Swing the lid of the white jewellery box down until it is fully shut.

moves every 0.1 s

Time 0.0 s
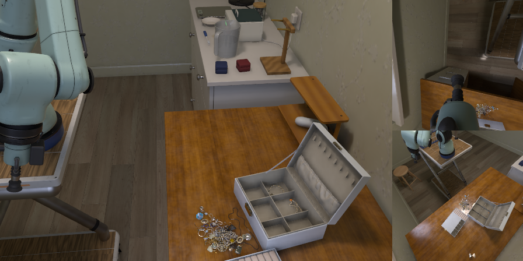C537 R421616358477593470461519590040e424513447

R499499501
R504500503498499499500
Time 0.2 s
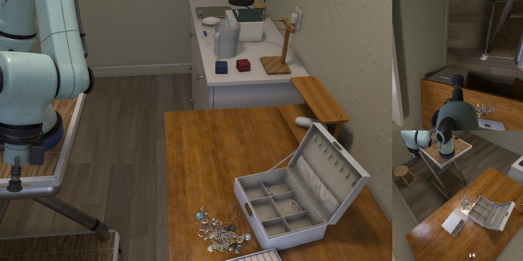C537 R422616358477593470461519590040e424513447

R512501505495497497500
R524503509492495495500
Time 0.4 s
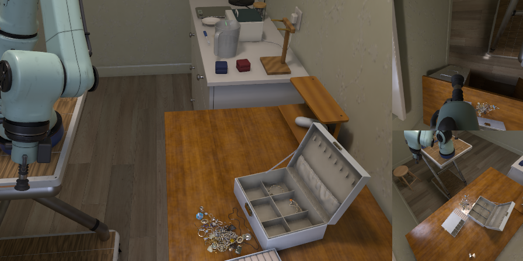C537 R426617359480592465459525588040e424514449

R535505514490494493500
R543506517492492490500
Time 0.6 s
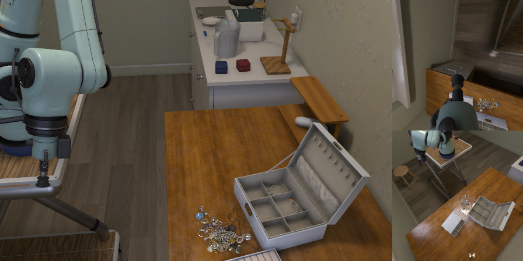C537 R435618363488590457456533583040e427515455

R547506517495490487500
R547507517497489485500
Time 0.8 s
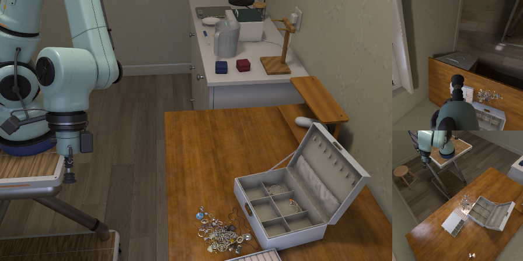C537 R445620366500589454453541578040e427515458

R548507518497487483500
R548506518495485483500
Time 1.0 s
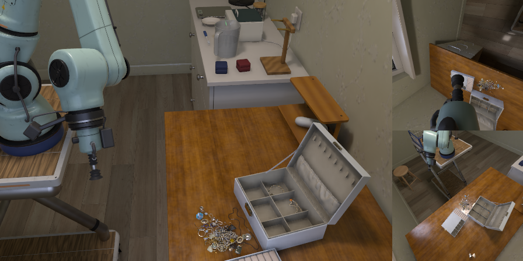C537 R456622370516587453451549572040e425515458

R548506518494485484500
R548507518494484485500
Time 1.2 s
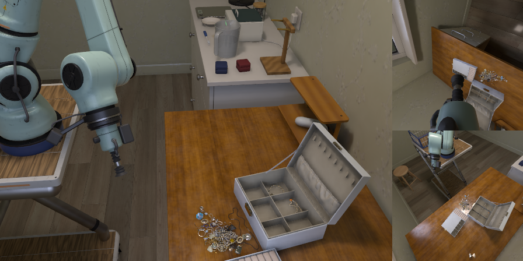C537 R467623374532581451449558564040e426515459

R548507518494482487500
R548507518494481490500
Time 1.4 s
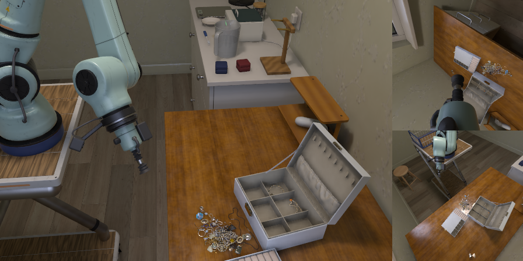C537 R478625378545576453446565554040e429516458

R548507518493481492500
R548507517491481494500
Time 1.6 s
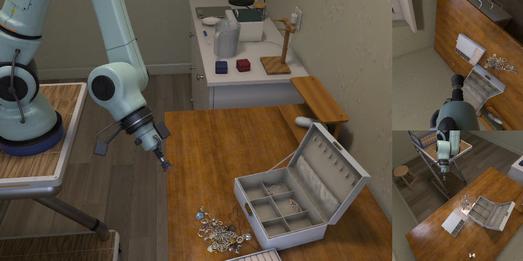C537 R489627382555571456443571542040e434519458

R547507518490481497500e529518508
R548508518488481499500e530521513
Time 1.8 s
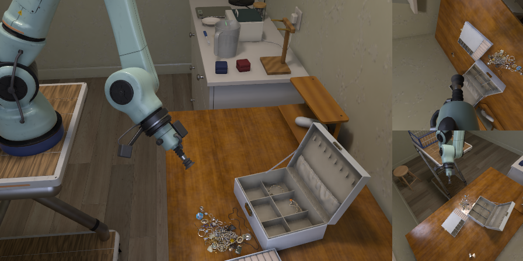C537 R499629386562566459439574528040e440523460

R548508518485481500500
R547507518483481501500
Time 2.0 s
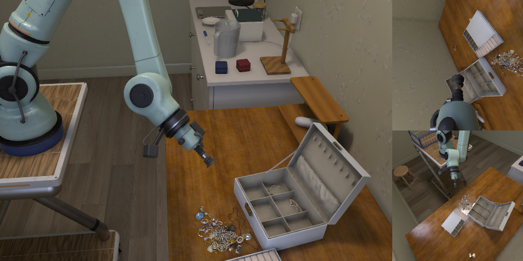C537 R510631390568562461436576509040e447528464

R547507518482481502500
R547507517480481504500
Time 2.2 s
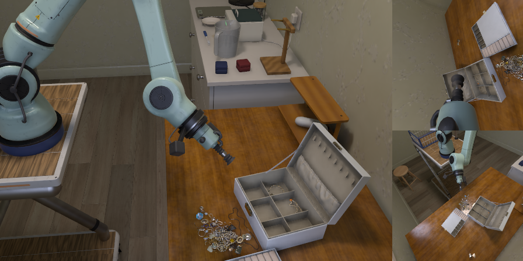C537 R521633394572558463434575489040e454536470

R548507517478481505500
R548508518477481507500
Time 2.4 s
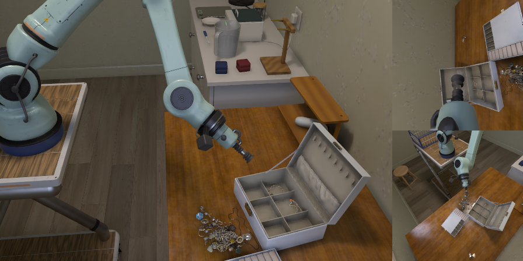C537 R532635398575555463434568467040e460544477

R547508518476482510500
R547507517475482511500
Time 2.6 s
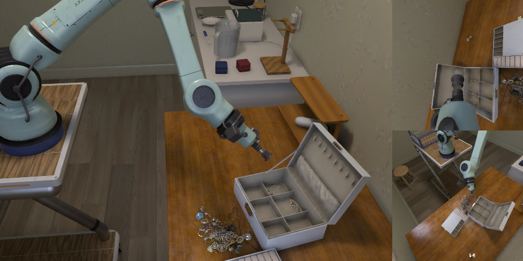C537 R543637402575555464435554446040e464553484

R547507518474481512500
R547507518474481512500
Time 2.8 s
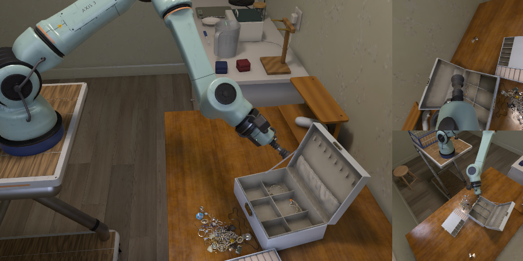C537 R554639406575555464440535428040e468562489

R547507518474482512500
R548508517474482512500
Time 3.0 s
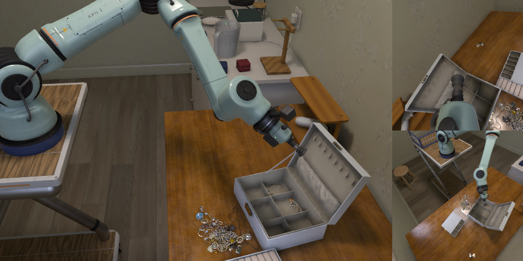C537 R565641410575555463449514415040e471571492

R548508517475482511500
R547508517476482511500
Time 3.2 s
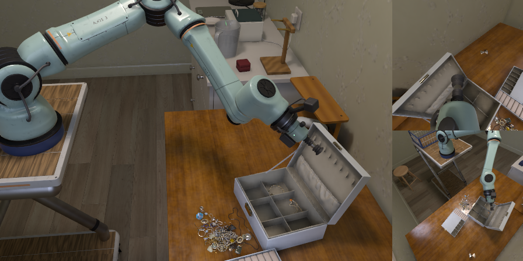C537 R576643414575555463461493408040e474580493

R547507517476483511500
R544507516478484510500
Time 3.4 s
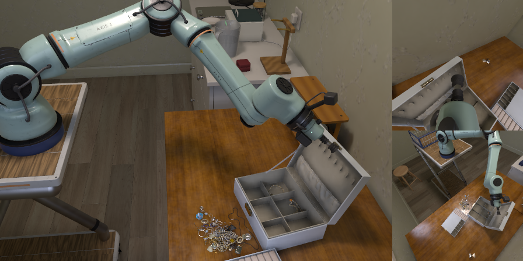C537 R586645418575555463474473407040e476586491

R540507514479484510500
R532505511481486509500
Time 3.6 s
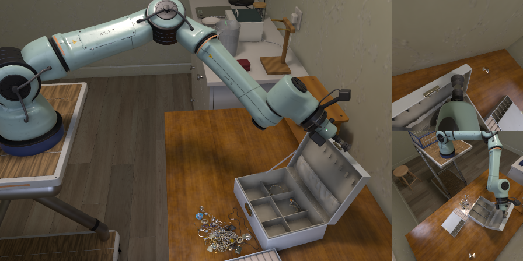C537 R595646420575555463488457411040e479591487

R523502508484488507500
R513500505489491505500
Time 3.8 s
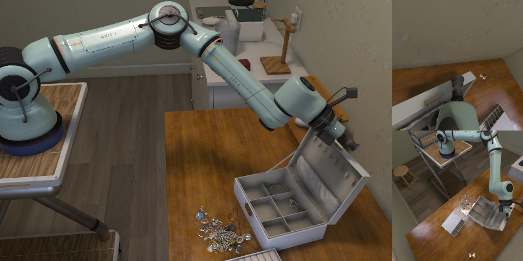C537 R599647422575554463498446416040e481593484

hold
hold
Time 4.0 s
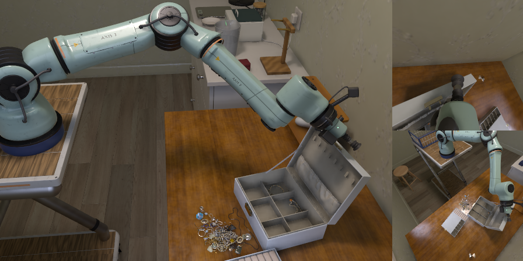C537 R600647422576555464500445417040e482593483

R499499499
hold
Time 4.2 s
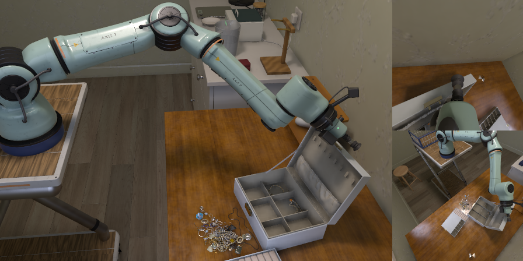C537 R600647422576555464500445417040e482593483

R498500499500500500460
R495506499
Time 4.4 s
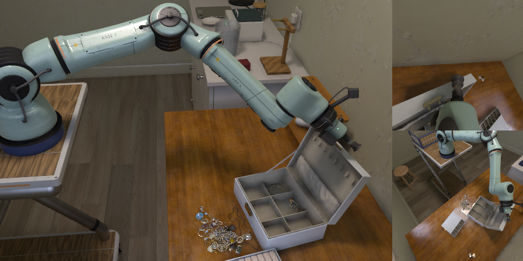C537 R600648422576555464500445417040e482594483

R492512498
R493512498
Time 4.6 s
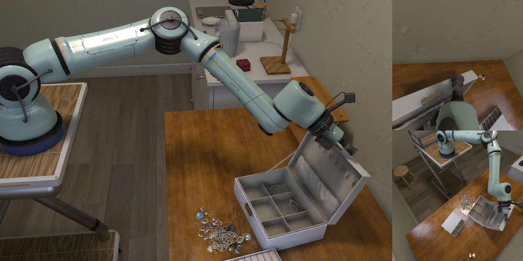C537 R598651421576555464500445417000e481597485

R495509499
R496507499
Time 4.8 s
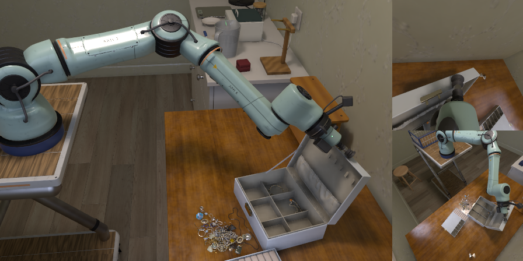C537 R597653421576555464500445417000e481600486

R496504499
R493501498502501500500
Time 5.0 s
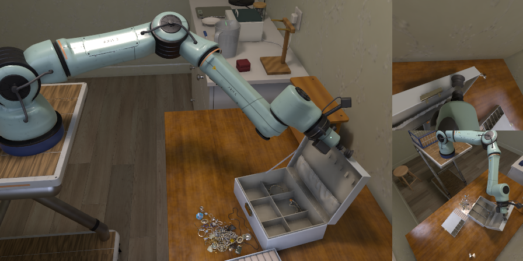C537 R597654421576555464500445416000e481601486

R488497496505501500500
R481496493508502501500
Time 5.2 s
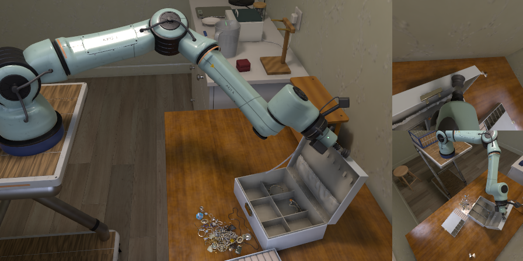C537 R594653420575556466499449414000e481599487

R476495491511502502500
R472497490513502502500
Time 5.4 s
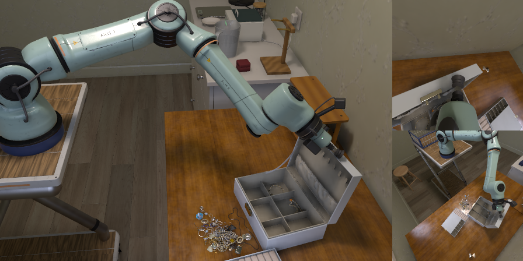C537 R588652418574560470498457410000e480593487

R470499490514501502500
R473501492512500502500
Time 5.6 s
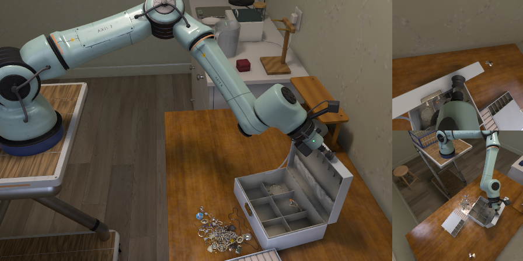C537 R582651416573564476498467406000e479586486

R478502493510500501500
R487502496
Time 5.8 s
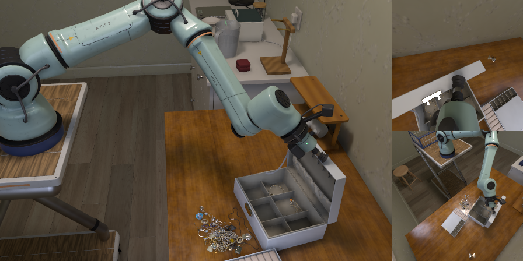C537 R578652415573566480498473404000e478582484

hold
hold
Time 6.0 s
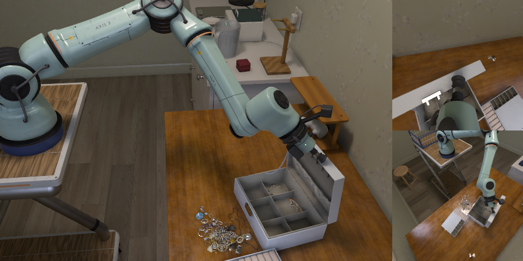C537 R578652415573566480498473404000e478582484

R498500500501500500500
R491502497504499501500
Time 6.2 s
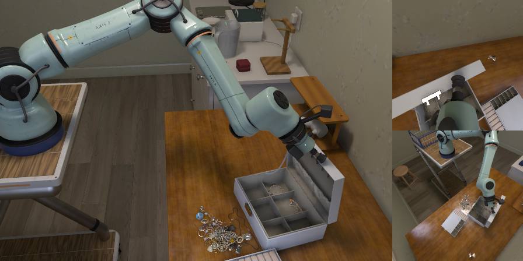C537 R577652415573566481499474403000e478581484

R483504495507498501500
R476507493511497501500
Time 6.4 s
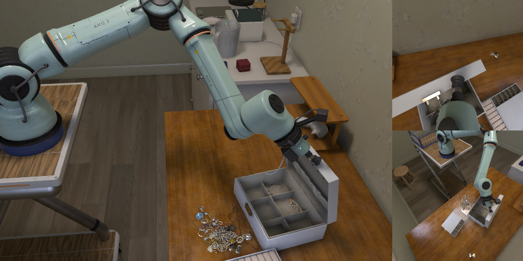C537 R573653413572568487500480402000e478579482

R472511492513495502500
R471514490514494502500
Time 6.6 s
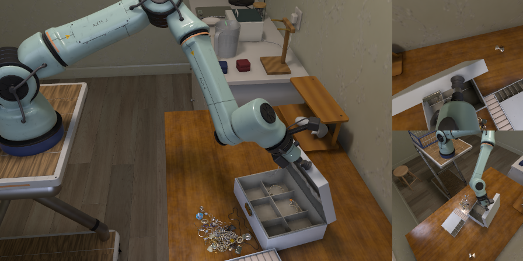C537 R567655411572570497504491401000e478575478

R471517492514493501500
R472518493511493499500
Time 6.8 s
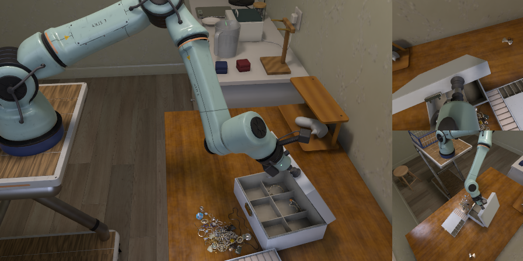C537 R561659409571570507510500400000e479574473

R474520493509494496500
R475522494509495493500
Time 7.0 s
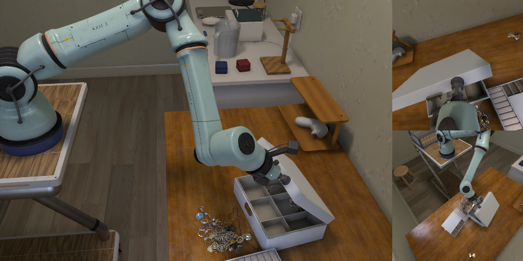C537 R555664407574566515514506401000e481575469

R476524494508495490500
R479527494507496486500
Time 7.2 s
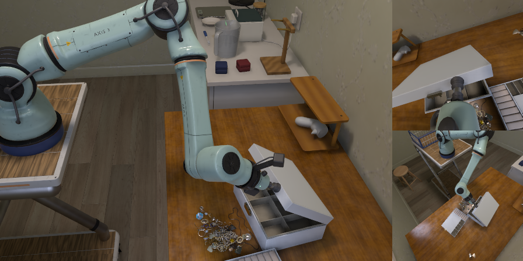C537 R550669406579558521518511402000e483579465

R482528494507497484500
R485530495507498484500
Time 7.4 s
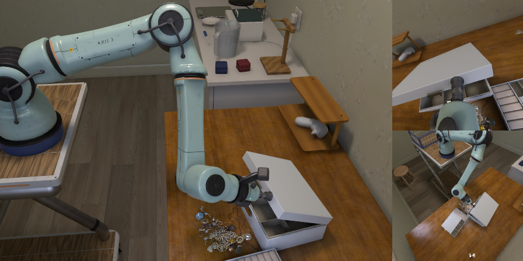C537 R546675405585547525521513403000e486586461

R487530496506499484500
R489529498504499486500
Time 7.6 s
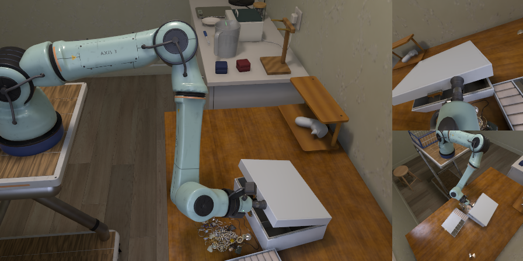C537 R543682404590535527523514404000e488594456

R492526499503499489500
R495522499503500491500
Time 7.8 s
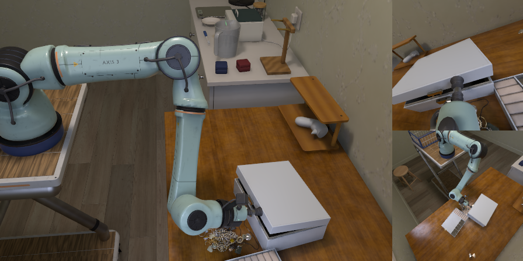C537 R542687403592527528525514404000e489601452

R496517500502500493500
R498513500501500496500
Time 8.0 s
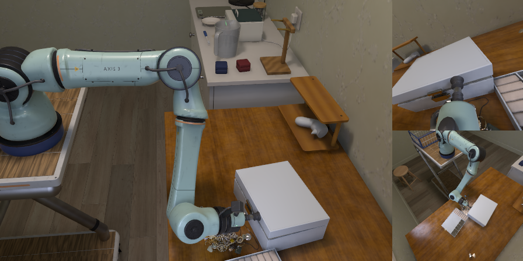C537 R541691403593521528526514404000e490607449

R499509500501500498500
R499505501
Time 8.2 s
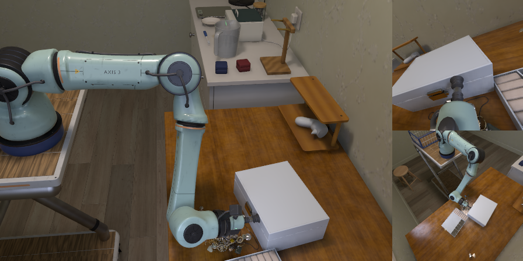C537 R541693403594519528526515404000e490610448

hold
hold
R498500500500500501530
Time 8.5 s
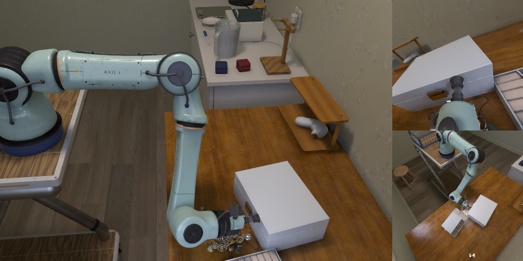C537 R541693403594520528526515404000e490610448

R497499500
R493497499499500503500
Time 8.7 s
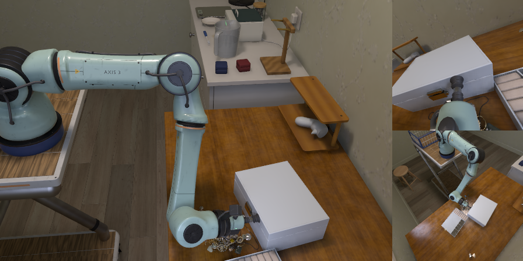C537 R541693403594520528526515404000e490610448

R490493498499499506500
R493482498498499509500
